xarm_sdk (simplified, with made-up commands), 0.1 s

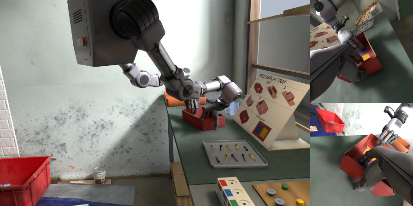R 520 -35 17, -14 2 -99, -1 100 2, 69, tips 15 4 124, 24 89 125, 5 88 124, -11 40 66, -27 38 59. L 547 148 42, -5 -15 -99, 7 99 -15, 19, tips 14 -32 123, 22 -65 125, 5 -66 126, -12 -42 57, -28 -40 52. Base. Camera -312 -893 450, 49 84 -25, 85 -52 -5
right.set_servo_cartesian([520.0, -35.3, 17.0, 178.9, -8.1, -179.2])
right.set_gripper_position(615)
right.move_thumb(14.7, 4.2, 124.1)
right.move_index(24.4, 89.1, 125.1)
right.move_middle(5.0, 88.1, 123.9)
right.move_ring(-11.3, 40.2, 65.6)
right.move_little(-27.1, 38.0, 59.2)
left.set_servo_cartesian([547.1, 147.8, 42.1, -171.1, -2.0, 175.7])
left.set_gripper_position(168)
left.move_thumb(13.9, -31.6, 123.3)
left.move_index(22.0, -64.7, 125.4)
left.move_middle(5.0, -66.4, 126.4)
left.move_ring(-11.7, -42.4, 56.8)
left.move_little(-27.6, -39.8, 52.3)
base.move(0.0, 0.0, 0.0)

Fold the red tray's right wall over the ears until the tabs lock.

right.set_servo_cartesian([515.0, -37.0, 2.0, 181.6, -9.2, -180.3])
right.set_gripper_position(667)
right.move_thumb(14.9, 3.8, 124.1)
right.move_index(24.4, 89.2, 125.0)
right.move_middle(5.0, 99.4, 127.9)
right.move_ring(-11.4, 40.1, 65.2)
right.move_little(-27.3, 37.5, 58.6)
left.set_servo_cartesian([545.1, 148.2, 41.0, -174.1, -2.4, 175.8])
left.set_gripper_position(158)
left.move_thumb(14.1, -32.4, 122.9)
left.move_index(22.0, -64.8, 125.3)
left.move_middle(5.0, -66.4, 126.3)
left.move_ring(-11.7, -42.4, 56.7)
left.move_little(-27.7, -39.7, 52.3)
base.move(0.1, 0.0, 0.0)
